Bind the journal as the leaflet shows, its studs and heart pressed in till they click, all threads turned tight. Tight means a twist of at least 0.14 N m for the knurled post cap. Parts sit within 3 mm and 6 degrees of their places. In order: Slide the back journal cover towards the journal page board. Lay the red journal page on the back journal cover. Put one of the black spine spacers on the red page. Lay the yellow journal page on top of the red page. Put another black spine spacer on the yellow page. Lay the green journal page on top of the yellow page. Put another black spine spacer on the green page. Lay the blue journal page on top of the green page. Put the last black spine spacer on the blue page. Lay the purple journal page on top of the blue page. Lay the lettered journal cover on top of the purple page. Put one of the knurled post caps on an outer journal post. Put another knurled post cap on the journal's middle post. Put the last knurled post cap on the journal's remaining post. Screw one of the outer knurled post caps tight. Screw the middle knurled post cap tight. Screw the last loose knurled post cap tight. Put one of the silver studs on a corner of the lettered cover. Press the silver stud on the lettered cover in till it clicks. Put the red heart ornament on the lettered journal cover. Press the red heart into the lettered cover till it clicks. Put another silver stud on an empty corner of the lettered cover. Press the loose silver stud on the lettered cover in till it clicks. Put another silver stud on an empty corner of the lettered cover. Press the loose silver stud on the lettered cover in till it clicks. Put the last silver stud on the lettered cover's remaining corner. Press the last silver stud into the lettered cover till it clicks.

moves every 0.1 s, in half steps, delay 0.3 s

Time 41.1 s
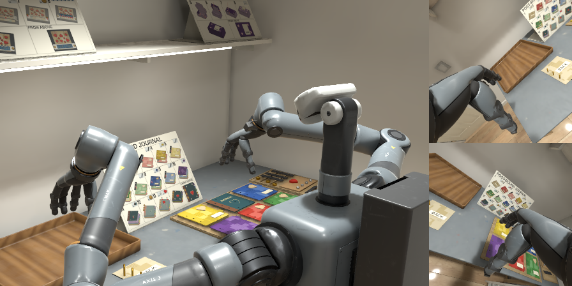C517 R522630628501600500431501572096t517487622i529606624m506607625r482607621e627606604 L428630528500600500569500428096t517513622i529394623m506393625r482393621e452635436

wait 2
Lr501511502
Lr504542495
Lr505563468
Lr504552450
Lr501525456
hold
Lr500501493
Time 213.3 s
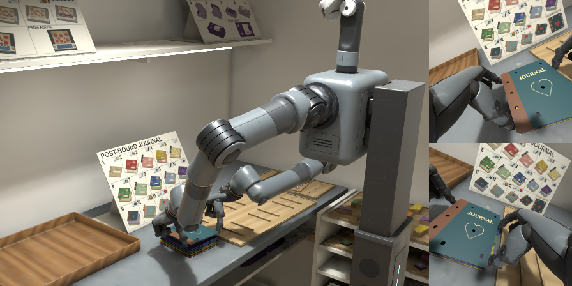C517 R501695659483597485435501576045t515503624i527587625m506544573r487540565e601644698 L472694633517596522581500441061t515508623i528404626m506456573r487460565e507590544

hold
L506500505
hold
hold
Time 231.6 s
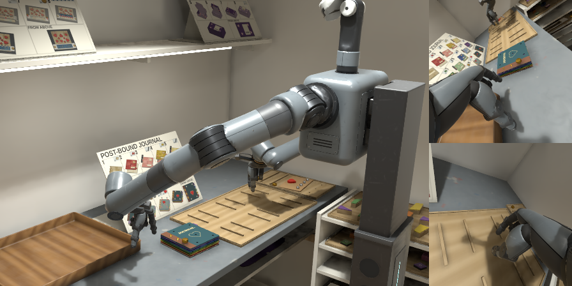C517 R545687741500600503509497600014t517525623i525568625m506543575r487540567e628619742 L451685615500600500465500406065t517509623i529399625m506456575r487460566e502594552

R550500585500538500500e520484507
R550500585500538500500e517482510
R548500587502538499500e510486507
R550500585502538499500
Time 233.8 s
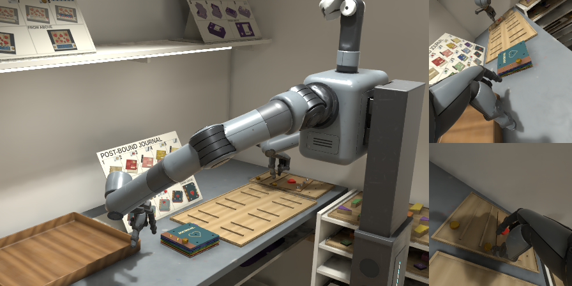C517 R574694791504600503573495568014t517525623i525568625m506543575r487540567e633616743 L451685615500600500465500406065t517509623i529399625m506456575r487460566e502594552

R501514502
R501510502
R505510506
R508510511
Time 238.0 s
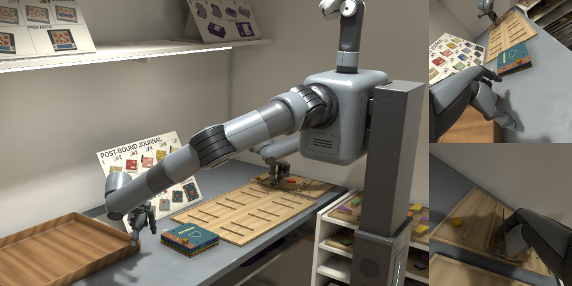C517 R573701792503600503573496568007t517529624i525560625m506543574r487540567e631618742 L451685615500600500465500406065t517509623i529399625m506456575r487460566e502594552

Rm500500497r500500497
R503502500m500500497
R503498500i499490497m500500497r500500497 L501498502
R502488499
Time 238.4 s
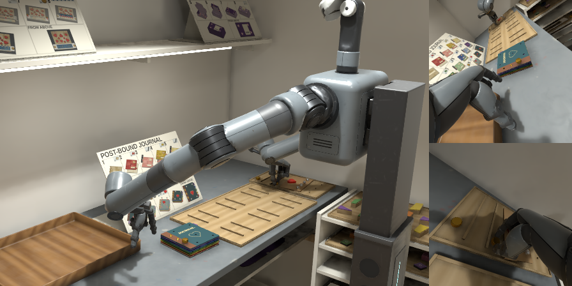C517 R574701792503600503573496568005t516529624i525559625m506544571r487540563e631618742 L451685615500600500465500406065t517509623i529399625m506456575r487460566e502594552

R499476498t503508498i499493498m500500497r500501497
R498462494500498500500t504505499i500495499 L502498499500502500500
R493454488500494500500m500501499r500502499
R482456473500488500500t503505499r500501501
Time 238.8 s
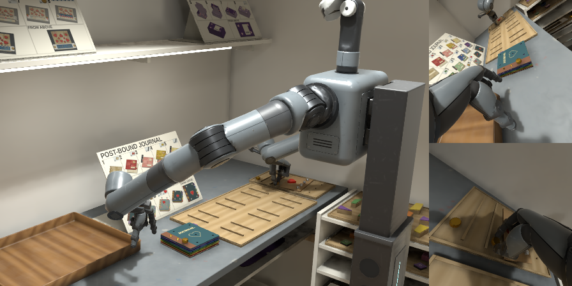C517 R574700792503600503573496568005t515530623i525559625m506544568r487540560e631617742 L451685615500600500465500406065t517509623i529399625m506456575r487460566e502594552

R472464456500480500500t501505499m500500501
R460478437500472500500t501506499e505492504
R455490424500466500500t501505499e498498501
R450496417500464500500e493506498
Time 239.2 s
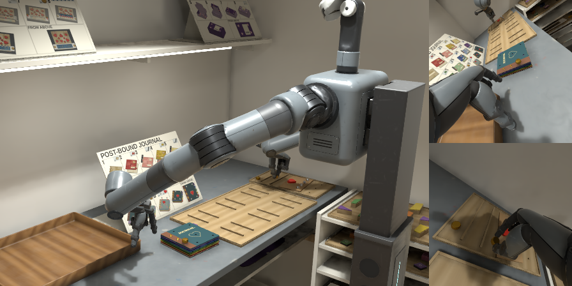C517 R572692789503600503570496571006t517529624i525560626m506544566r487542558e634614744 L451685615500600500464500407065t517509623i529399625m506456575r487460566e502594552

R448498414499462498500e486512495
R446498415499462498500m500500501e482512493
R446500415498462501500r500500501e480512493
R447500417498462501500e478512494
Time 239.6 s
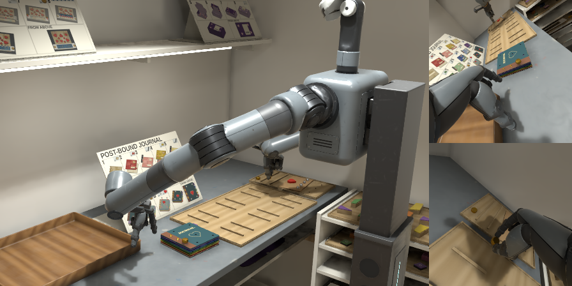C517 R562689774502600504551495586006t517529624i525560626m506544567r487542559e635614744 L451685615500600500464500407065t517509623i529399625m506456575r487460566e502594552

R446500415500462500500e474516495
R446498415500462500500e470514493
R448498414498462501500e468514491
R446498415498462501500e466512491
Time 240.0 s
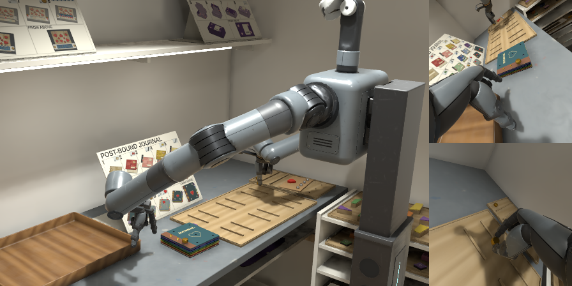C517 R549688753502600504521496598006t517529624i525560626m506544567r487542560e628618742 L451685615500600500464500407065t517509623i529399625m506456575r487460566e502594552

R449500416500462500500e462514489
R447498417500462500500e459512489
R446500415498462501500e456510488
R446500415498462501500e455510487
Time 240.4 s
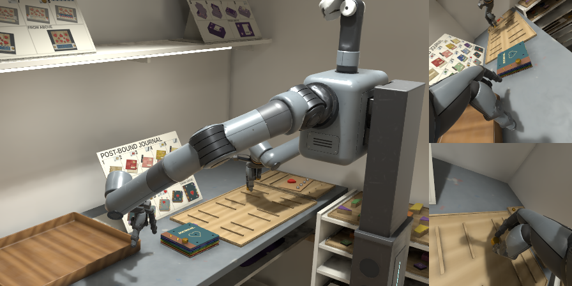C517 R539688737501600504496496600006t517529624i525560626m506544567r487542560e623620741 L451685615500600500464500407065t517509623i529399625m506456575r487460566e502594552

R447498417500462500500e455508484
R447496417500462500500e452506483
R447498417498462501500e451504482
R449500416498462501500t501507498i500493497e451504479
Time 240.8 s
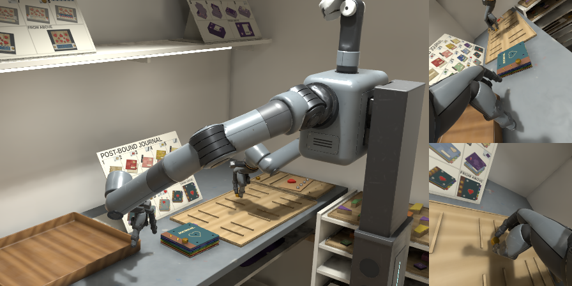C517 R527688719499600504467496594006t517529624i525560626m506544567r487542560e613623738 L451685615500600500464500407065t517509623i529399625m506456575r487460566e502594552

R448498414498460501500t501508498i499492497m500500499r500500499e450500477
R446498415500460500500t501509498i499491497m500501498r500500498e449498476
R447498417500462500500t501510498i499490497e448498474
R449498416498462501500t502511497m500501498r500501498e448496471
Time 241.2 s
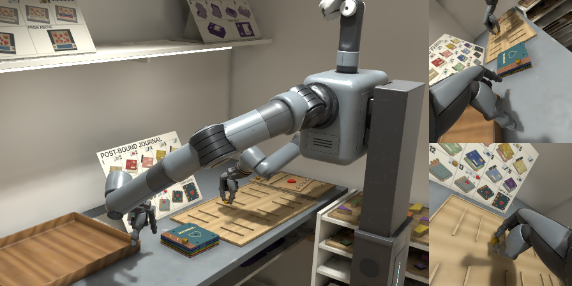C517 R514688698498600503439496579006t516529624i525560625m506544567r487542560e599624732 L451685615500600500464500407065t517509623i529399625m506456575r487460566e502594552

R447498417498462501500i499489496m500500498r500501498e450494470
R447498417498462501500t503511497e449492466
R447498417498462501500e449490463
R447498417498462501500e450488460
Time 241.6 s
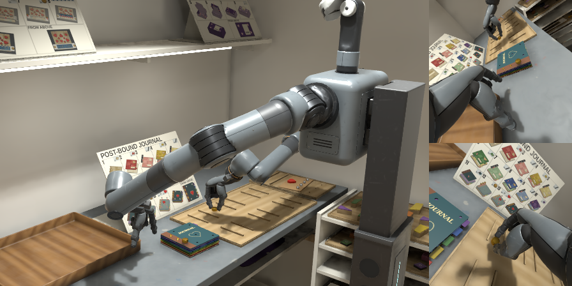C517 R502687680498600503419496558005t515530623i525559625m506545565r486543558e587623725 L451685615500600500464500407065t517509623i529399625m506456575r487460566e502594552

R446498415498462501500e452486456
R446498415498460501500e451484452
R447498417498462501500e454484449
R453500425498466501500e460486447
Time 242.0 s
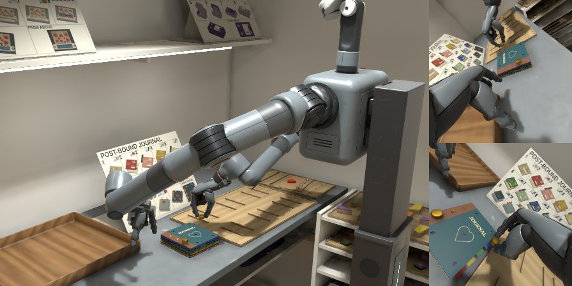C517 R490687662497600502405496533005t515530623i525559625m506545564r486543557e576620716 L451685615499600500464500407065t517509623i529399625m506456575r487460566e502594552

R459504436498470501500e467488450
R469510453498478501500e476492458
R480512470498486501500 L501500502
R490512487
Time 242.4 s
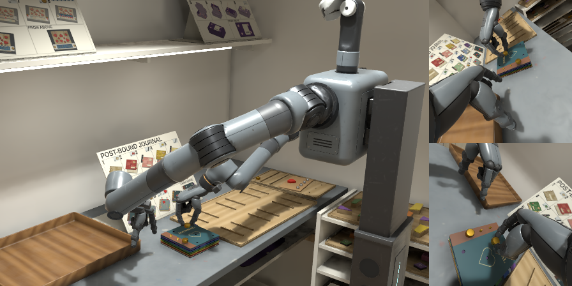C517 R480687644497600501400497506005t515530623i525559625m506545564r486543557e567617705 L451685615500600500464500407065t517509623i529399625m506456575r487460566e502593552

R496508495500498500500t504509498i499491497
Rt504506499i500494498
Rt504505499i500495498m500500501r500499501
R501500502t502505499m500500502r500499502
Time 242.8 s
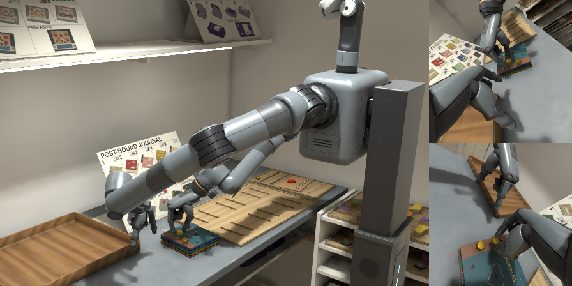C517 R476690638496600500400497497005t515530623i525559625m506545564r486543557e565617700 L451685615500600500464500407065t517509623i529399625m506456575r487460566e502594552

Rm500500503r500499503
hold
hold
R500502500498500501500
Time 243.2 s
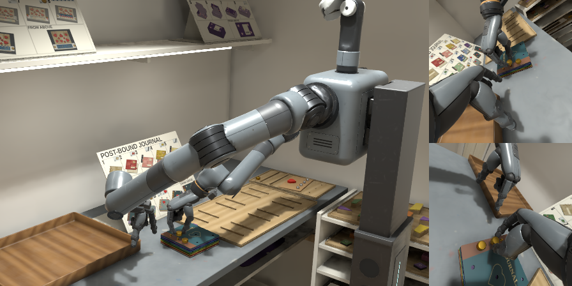C517 R476690639497600500400497497006t518529624i525560625m506545565r487542558e565617700 L451685615500600500464500407065t517509623i529399625m506456575r487460566e502594552

R498506501
R496508505498500501500
R496510505497500500500
R498510504497500500500
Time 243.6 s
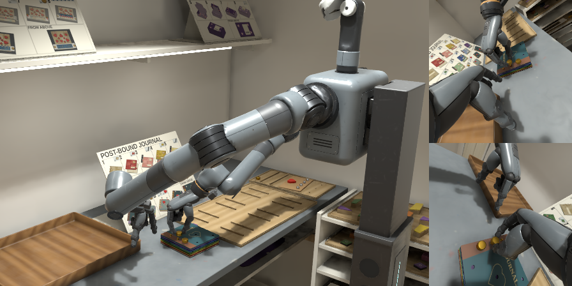C517 R476690639496600500400496497006t517529624i525560625m506545567r487542560e565617700 L451685615500600500464500407065t517509623i529399625m506456575r487460566e502594552

R500510500e494494499
R500508497e490488500
R500506500e493490500
Re497494500
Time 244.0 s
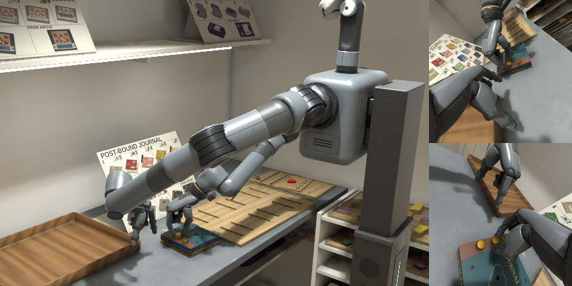C517 R475692639496600498400496497006t517529624i525560625m506545567r487542560e566618700 L451685615500600500464500407065t517509623i529399625m506456575r487460566e502594552

R500504500
hold
Rt500506499
Rt500507498i499493498
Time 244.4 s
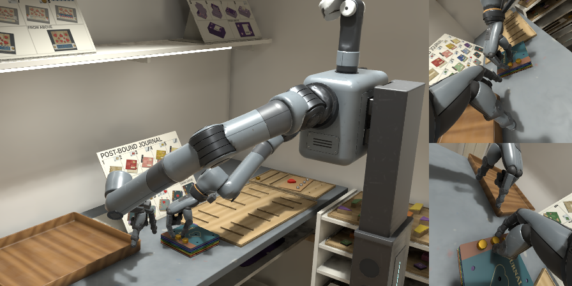C517 R475694639496600498400496497006t517529624i525560625m506545567r487542560e564616699 L451685615500600500464500407065t517509623i529399625m506456575r487460566e502594552

Rt501508498i499492498m500500499r500500499
R501502502t501506498i499494498
Rt501502500i500498500
Rt500499500i500501500m500500501r500500501
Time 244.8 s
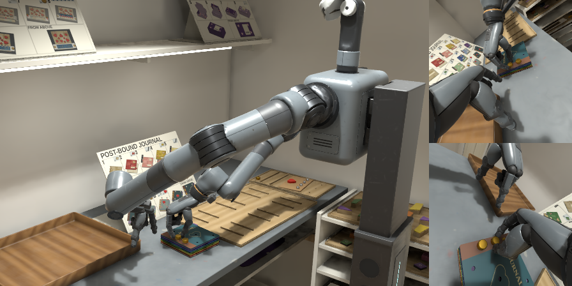C517 R475694639496600498400496497005t516530623i525559625m506545567r487542559e564616699 L451685615500600500464500407065t517509623i529399625m506456575r487460566e502594552

Rt500498501i500502500m500500501r500500501
Rt500498500i500502499
Rt500497500i500502500
Rt500495500i500506500m500500501r500500501
Rt501497500m500499504r500499504
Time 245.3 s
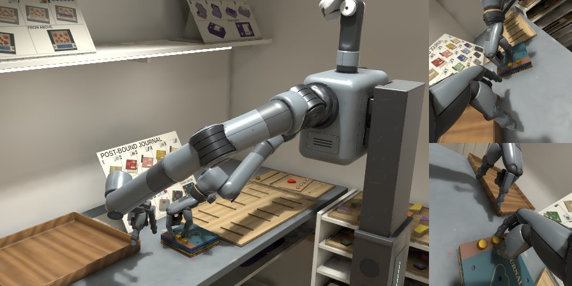C517 R475694639496600498400496497008t516528624i525561625m506545567r487542560e564616699 L451685615500600500464500407065t517509623i529399625m506456575r487460566e502594552

Rm500500505r500499505
Ri500502500m500500505r500499505
Rt500501500m500500504
R500496500
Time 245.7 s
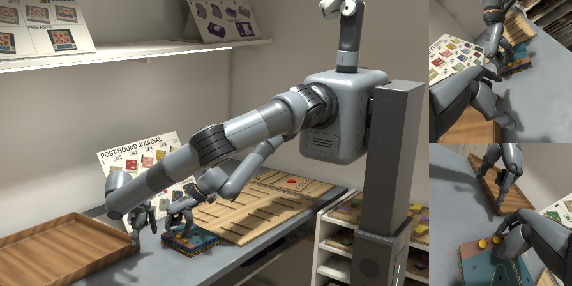C517 R475694639496600498400496497014t517524624i525567625m506544570r487541563e564616699 L451685615500600500464500407065t517509623i529399625m506456575r487460566e502594552

R500490500t499500500i500501500r500500501
R502482506m500500501
R506474511500504500500
R513472528500510500500
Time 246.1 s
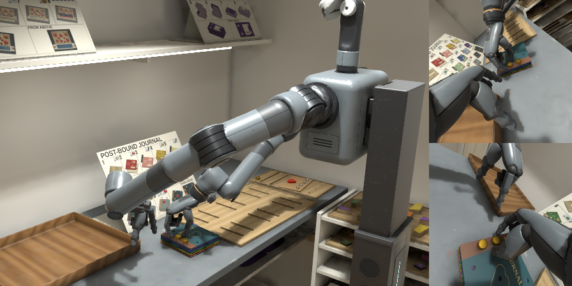C517 R475693639496600498400496497014t517525624i525568625m506544574r487541566e564616700 L451685615500600500464500407065t517509623i529399625m506456575r487460566e502594552

R522474546500518500500t501500500
R533482570500526500500e526500561
R540490585500532500500e534502565
R545498596500536500500e543506563
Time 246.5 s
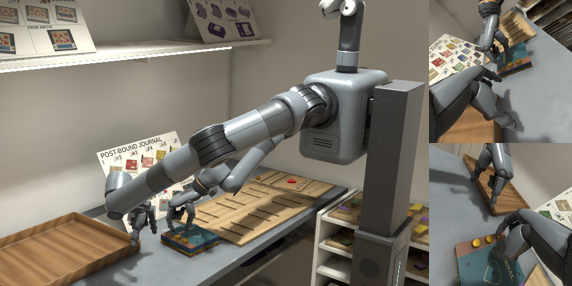C517 R478688645496600498400496504015t516525624i525568625m506544575r487541566e566615707 L451685615500600500464500407065t517509623i529399625m506456575r487460566e502594552

R546502598500536497500e548508557
R548502599500536497500e550508553
R548502599502538499500e550506550
R548502599500538500500e551504544
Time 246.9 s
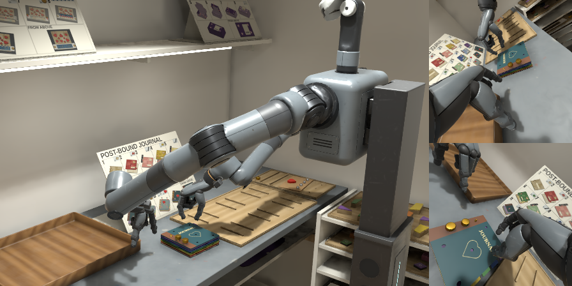C517 R487687665495600499404496529015t517525624i525568625m506544575r487541566e575616721 L451685615500600500464500407065t517509623i529399625m506456575r487460566e502594552

R546502601499538498500e553502543
R546502601500538497500e551500537
R548502599502538499500e551498534
R546502598502538499500e550494533
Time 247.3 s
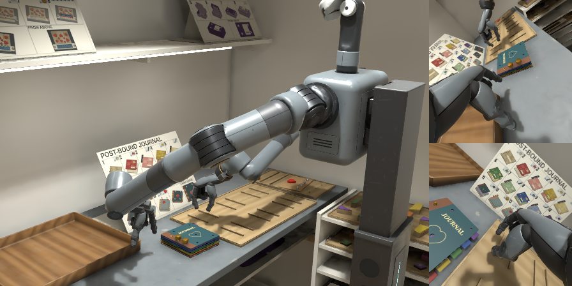C517 R496687683495600500414496551015t517525624i525568625m506544575r487541566e584617729 L451685615500600500464500407065t517509623i529399625m506456575r487460566e502594552

R546502598502538499500e549494528
R545500599502536499500e548492527
R545502599500536497500e547490525
R546502601499538498500e544490522
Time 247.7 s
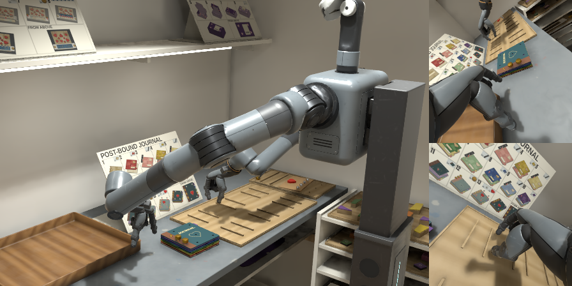C517 R507687708496600502435496576015t517525624i525568625m506544575r487541566e598616738 L451685615500600500464500407065t517509623i529399625m506456575r487460566e502594552

R546502598500538500500e543490520
R546500598502538499500e540488517
R546500598502536499500e536488515
R545500599502536499500e534484515
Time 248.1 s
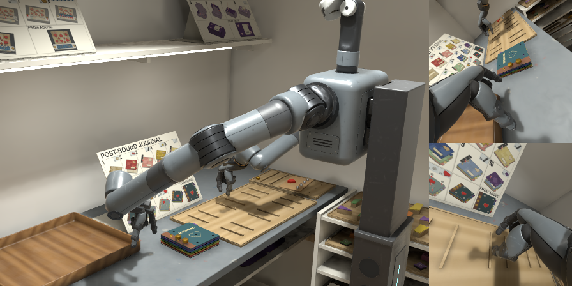C517 R516687726497600502455497589015t517525624i525568625m506544575r487541566e606614742 L451685615500600500464500407065t517509623i529399625m506456575r487460566e502594552

R548502599500538500500
R545500599500538500500
R546502598500536497500
R545500599502536499500e516486508
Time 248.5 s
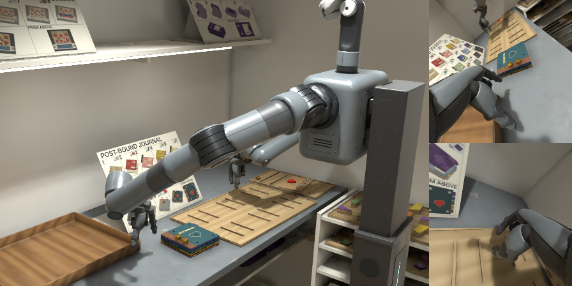C517 R527687751498600503485497599015t517525624i525568625m506544575r487541566e616611746 L451685615500600500464500407065t517509623i529399625m506456575r487460566e502594552

R546500601500538500500e512484509
R545500599500538500500e508488507
R546500598502536499500e504492505
R546500598502536499500
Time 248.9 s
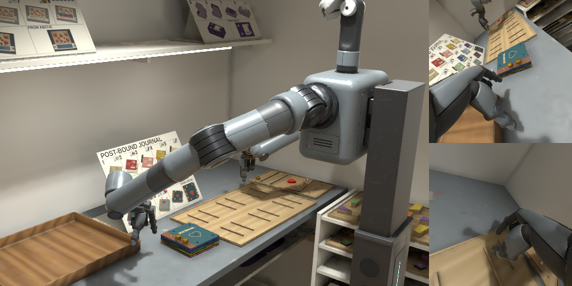C517 R537688772500600503513497599015t517525624i525568625m506544575r487541566e620608748 L451685615500600500464500407065t517509623i529399625m506456575r487460566e502594552

R545500599500536500500
R540504590500534500500
R536506578502530499500
R526510558502522499500
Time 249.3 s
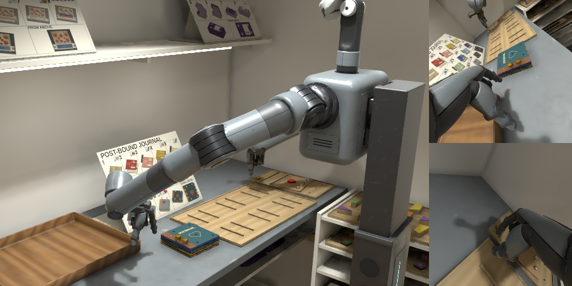C517 R547688793501600503539497592015t517525624i525568625m506544575r487541566e620607749 L451685615500600500464500407065t517509623i529399625m506456575r487460566e502594552

R518512537502514499500
R508512517
R502510506
R501504502500500500500
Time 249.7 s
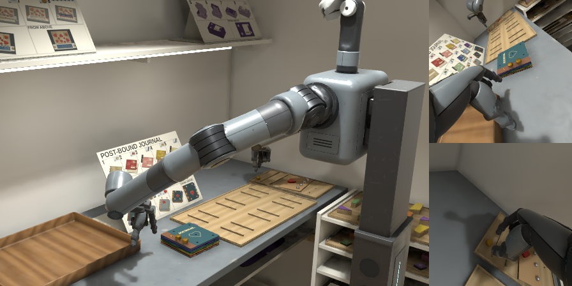C517 R553690806502600503554497584015t517525624i525568625m506544575r487541566e617608748 L451685615499600500464500407065t517509623i529399625m506456575r487460566e502594552

hold
hold
hold
hold
R502506499
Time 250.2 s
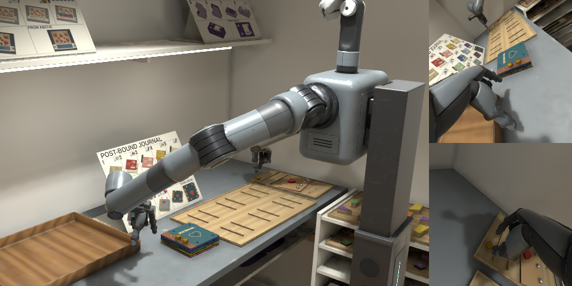C517 R554691807502600503555496583015t517525624i525568625m506544575r487541566e615609747 L451685615500600500464500407065t517509623i529399625m506456575r487460566e502594552

R502514499e496500498
R504526499e492504496
R504532499
R504532499
R503526500
R502522499
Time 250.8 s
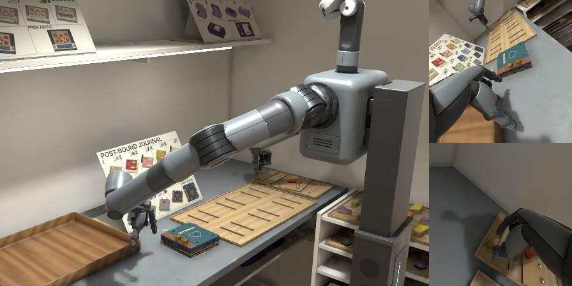C517 R555695807502600503555496583015t517525624i525568625m506544575r487541566e613610746 L451685615500600500464500407065t517509623i529399625m506456575r487460566e502594552

R502518499
R500512500
R501508502
R501508502502502499500
